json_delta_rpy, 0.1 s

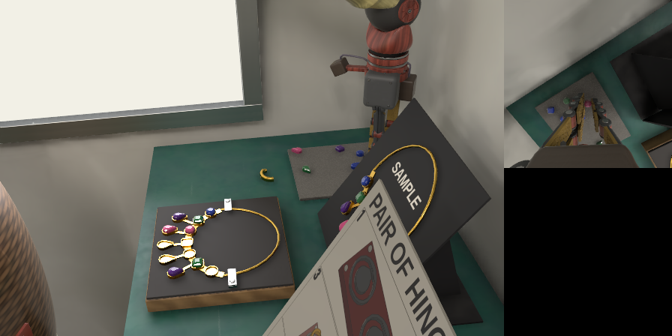R 622 498 48, 0 0 -100, -14 -99 0, 14. Camera 660 -314 567, -27 79 -55, 96 29 -6

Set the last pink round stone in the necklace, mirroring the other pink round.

{"arm": {"position": {"x": -18.6, "y": -10.7, "z": 6.7}, "rotation": {"roll": 0.0, "pitch": 0.0, "yaw": -0.5}, "grip": 0.08}}
